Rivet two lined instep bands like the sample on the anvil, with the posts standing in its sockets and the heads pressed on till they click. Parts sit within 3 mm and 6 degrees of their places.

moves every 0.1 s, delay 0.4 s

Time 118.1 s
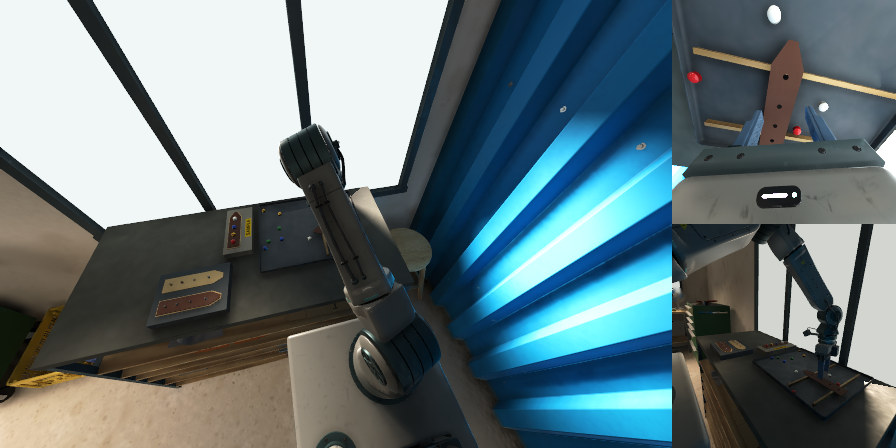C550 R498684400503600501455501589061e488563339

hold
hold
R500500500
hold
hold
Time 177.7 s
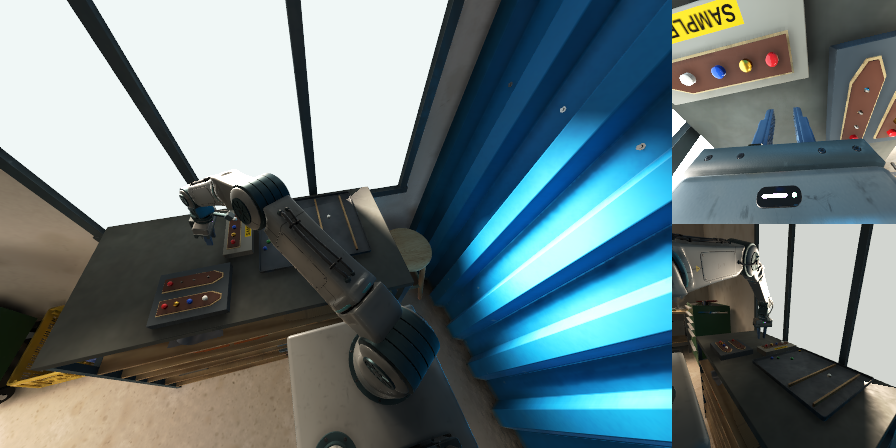C550 R381677371479598497512499401027e463583332

R532500548499504505500
R531502549500503505500
R531505547500503505500
R528511542500504504500
R523517535500504504500
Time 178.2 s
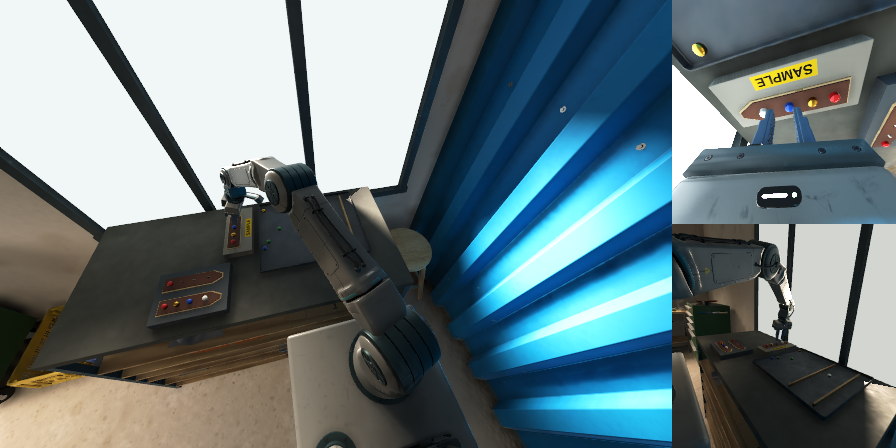C550 R398677398469595499504500400027e476586345

R514520523501503504500
R508519513
R502514505
R500509501
R500504500
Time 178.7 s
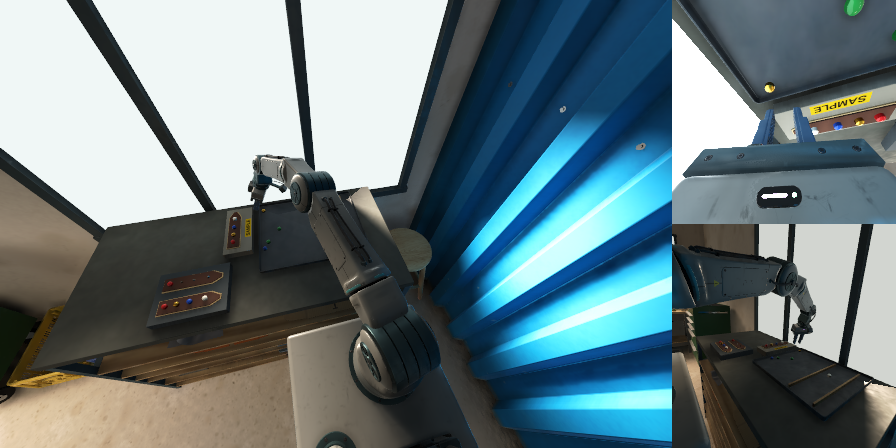C550 R412681421462592500498499400027e486599354

hold
hold
hold
R501505501
R502510501
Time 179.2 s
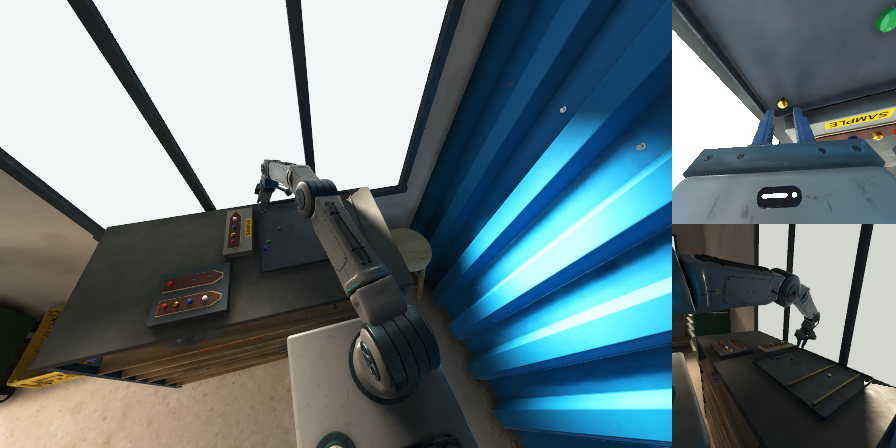C550 R415687424460591501497500400027e487606356

R502512501
R501507501
R500505500
hold
hold
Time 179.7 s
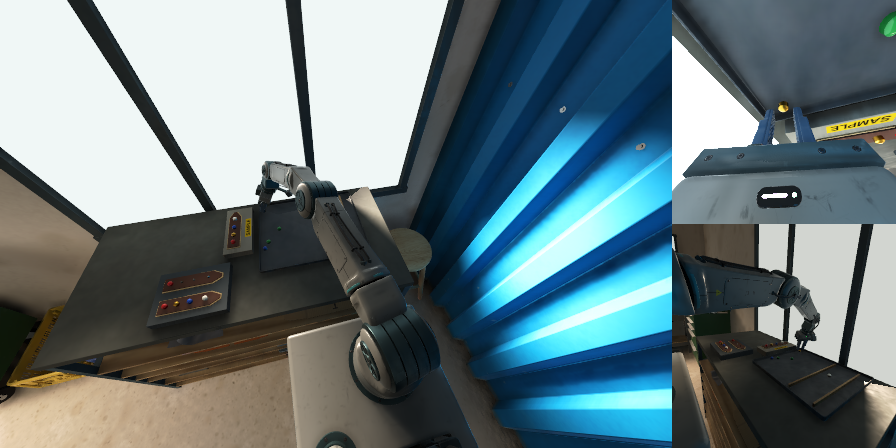C550 R415690425460592501497500400027e487607356

R500500500
hold
hold
R500500500500500501474
hold
hold
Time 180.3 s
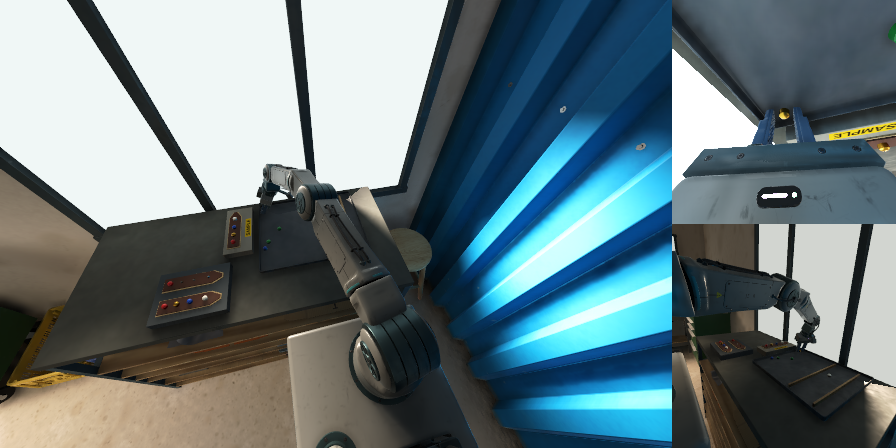C550 R415692425460592501497500400027e487609356

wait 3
R500493500
R500486499
R497476493
R493471485
R485470474
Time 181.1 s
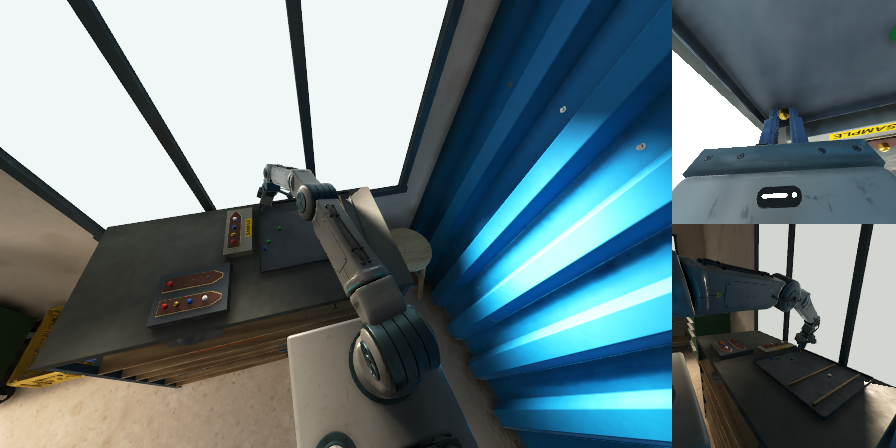C550 R415692425459591501497500400015e487609356

R479475463
R475485455
R474493452499499499500
R474499452
R474500452500499500500
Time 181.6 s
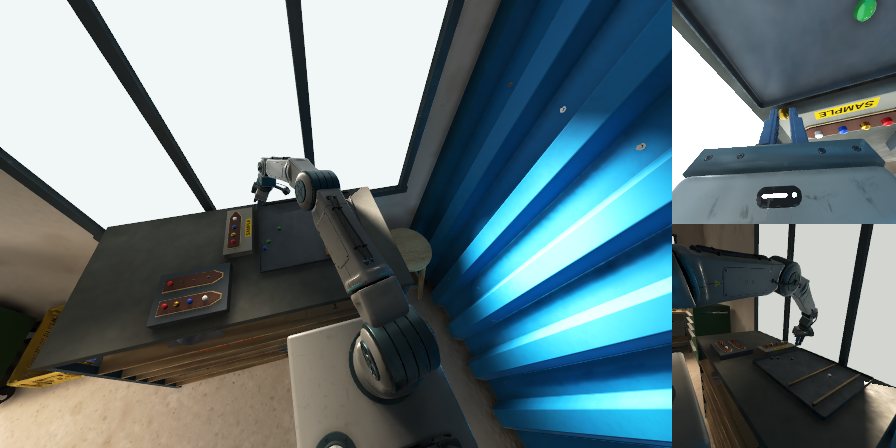C550 R413682421459591502497500400015e488595354

R475500453
R475499453
R474500453
R474500452e478487475
R474499452
